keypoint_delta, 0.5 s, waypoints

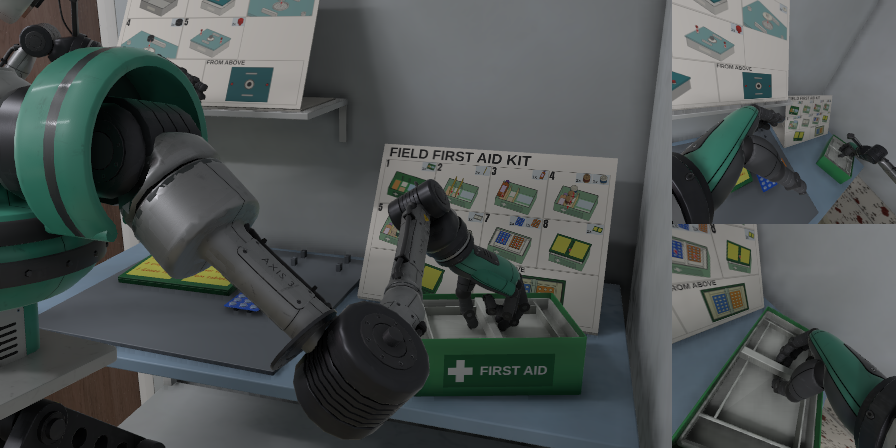R 215 427 905, 3 98 19, 100 -3 0, 26, tips 15 26 124, 24 67 125, 7 67 125, -10 40 65, -21 39 59. L -262 121 1111, 71 55 -43, -55 7 -83, 96, tips 15 12 123, 21 -106 124, 4 -106 125, -13 -107 122, -28 -104 102. Base. Camera 507, 0 29 96, 100 1 0

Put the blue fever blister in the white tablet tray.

R454458528452505485551496510t501473500i500527500m499528500r500501500l500500500 L500500500 B500500500
